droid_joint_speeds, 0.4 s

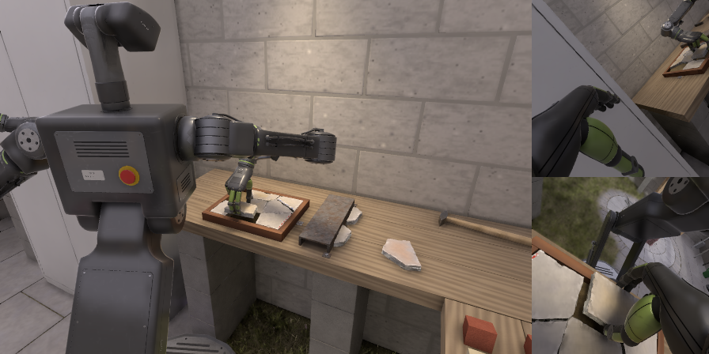R joints 64 59 -83 113 108 -91 -104, 283 -230 66, -1 -1 -100, -91 41 1, 58, tips 14 11 125, 23 84 125, 6 85 125, -10 43 56, -22 42 51. L joints -12 54 60 103 118 -101 -47, 300 439 283, 28 -38 -88, -51 72 -47, 96, tips 15 12 123, 21 -106 124, 4 -106 125, -13 -107 122, -28 -104 102. Torso joints 428. Base. Camera -664 -415 603, 91 10 -41, 10 -100 -2

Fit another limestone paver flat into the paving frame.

[0.01, 0.02, -0.12, -0.03, -0.04, 0.07, -0.10, 0.54, 0.000, 0.000, 0.000, 0.000, 0.000, 0.000, 0.000, 0.000, 0.000, 0.000, 0.000, 0.000, 0.000, 0.000, 0.000, 0.00, 0.00, 0.00, 0.00, 0.00, 0.00, 0.00, 0.00, 0.000, 0.000, 0.000, 0.000, 0.000, 0.000, 0.000, 0.000, 0.000, 0.000, 0.000, 0.000, 0.000, 0.000, 0.000, 0.000, 0.000, 0.000, 0.000]
